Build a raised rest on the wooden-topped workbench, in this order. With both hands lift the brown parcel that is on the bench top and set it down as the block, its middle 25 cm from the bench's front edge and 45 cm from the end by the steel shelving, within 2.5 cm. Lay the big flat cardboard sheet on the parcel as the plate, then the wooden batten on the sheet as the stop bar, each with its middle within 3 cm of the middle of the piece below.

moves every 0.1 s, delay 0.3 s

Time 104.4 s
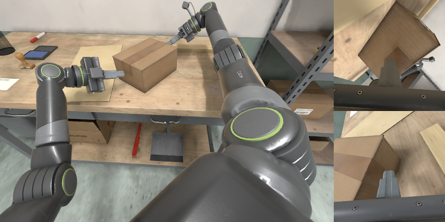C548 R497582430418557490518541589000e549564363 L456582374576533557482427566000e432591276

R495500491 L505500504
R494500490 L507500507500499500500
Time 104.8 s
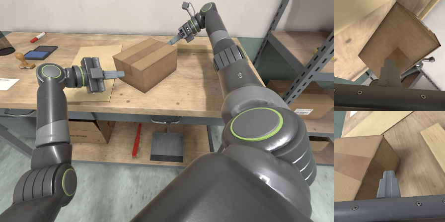C548 R497582430418557490518541589000e550565363 L456583374576533557482427566000e432591276

R493501489 L507500506
R494500491 L506500505
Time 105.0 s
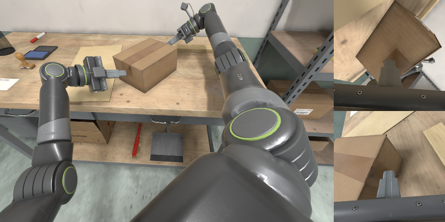C548 R495582428419557490518541589000e551568362 L458583376575533557482427566000e432589277

R493500492499499500500 L506500505501499499500
R493500493
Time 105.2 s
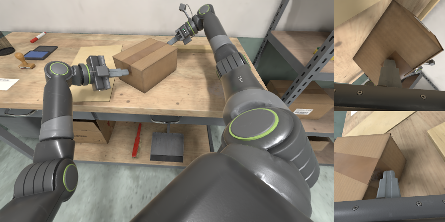C548 R493583426419557490518540590000e553570361 L460583378575533557482427566000e433587278

R493500492 L506500502500500500500
L507500502
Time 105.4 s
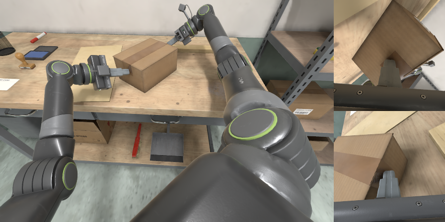C548 R493583425419558491519539590000e554571361 L460583379575533557482427566000e433586279

L507500503
R493498492 L507497503
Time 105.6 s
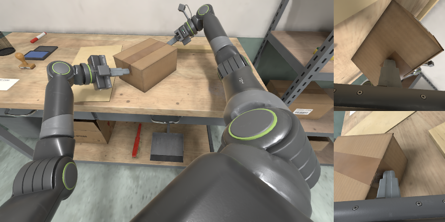C548 R493583425419558492519540590000e554571361 L460583380575532558481427565000e433586279

R493495491 L508493503
R494487491 L509486503
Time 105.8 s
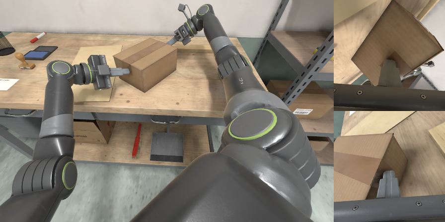C548 R493583425419558492519540590000e554571361 L460583380575532557481427566000e433586279

R495480491 L510479503501500499500
R498474492499499502500 L512473504502501498500
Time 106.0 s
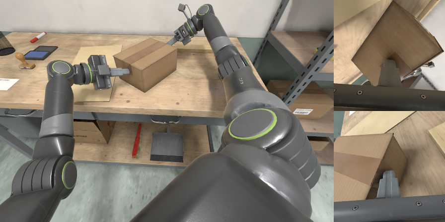C548 R493583425419558492519539590000e554571361 L460584380575533557481427566000e433586279

R502471493499500502500 L515469507
R507473495499501501500 L518471510503501497500
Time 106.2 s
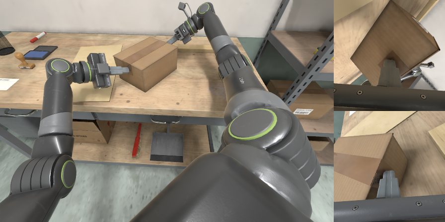C548 R493582425419559492520539590000e555570360 L460582380575533557481428566000e432585279

R511478496499502502500 L520477511503501496500
R513488497499502502500 L520488511503502496500
